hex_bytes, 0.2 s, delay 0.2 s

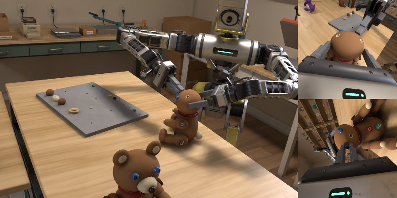R 156 443 1109, 61 39 -69, -26 92 30, 14. L 214 453 1052, -84 42 33, 36 0 93, 100. Base. Camera 625, 3 40 92, 100 -8 0

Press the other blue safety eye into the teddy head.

7FA7FC7F0800800800FFF7FB7FA7F78008008002F5800800800
